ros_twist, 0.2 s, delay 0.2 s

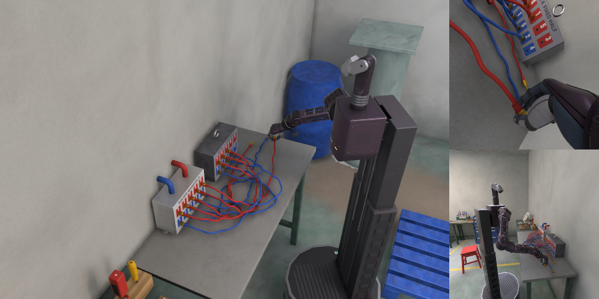R 254 -526 53, 2 -32 -95, 99 -10 5, 12, tips 13 25 105, 20 50 106, 5 51 106, -8 34 48, -18 35 44. Base. Camera 683 1366 1508, -6 -78 -62, -99 10 -3

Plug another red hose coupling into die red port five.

twist: {linear: {x: 0.095, y: 0.026, z: 0.061}, angular: {x: 0.00, y: 0.06, z: 0.68}}
gripper: {position: 0.000}
thumb: {thumb_x: 0.000, thumb_y: 0.005, thumb_z: -0.003}
index: {index_x: 0.000, index_y: 0.000, index_z: 0.000}
middle: {middle_x: 0.000, middle_y: 0.000, middle_z: 0.000}
ring: {ring_x: 0.000, ring_y: 0.000, ring_z: 0.000}
little: {little_x: 0.000, little_y: 0.000, little_z: 0.000}
cmd_vel: {linear: {x: 0.000, y: 0.000}, angular: {z: 0.00}}
